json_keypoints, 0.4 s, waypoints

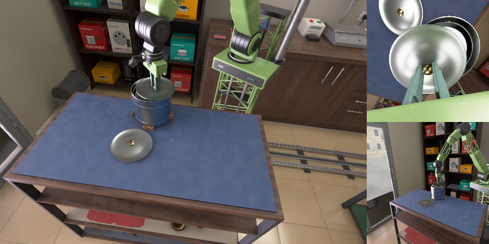R 736 -88 1113, 0 0 -100, -30 -95 0, 20. Base. Camera 1205 392 1610, -57 -39 -72, -62 78 6
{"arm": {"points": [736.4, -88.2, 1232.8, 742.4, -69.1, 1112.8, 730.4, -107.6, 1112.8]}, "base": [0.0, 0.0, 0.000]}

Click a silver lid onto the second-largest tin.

{"arm": {"points": [724.8, -127.4, 1225.8, 728.0, -117.7, 1105.8, 721.9, -136.9, 1105.8]}, "base": [0.1, 0.0, 0.000]}
